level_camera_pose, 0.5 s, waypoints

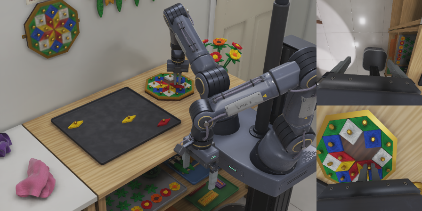R 102 1143 1953, 0 100 0, 100 0 -8, 11. L 127 909 993, 0 100 0, -59 0 81, 110. Base. Camera 1189, 0 55 83, 100 0 0
R526786738500600500600500492011 L532727498500600500441500581110 B500500500

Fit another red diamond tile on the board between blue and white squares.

R526789738500600500600500492007
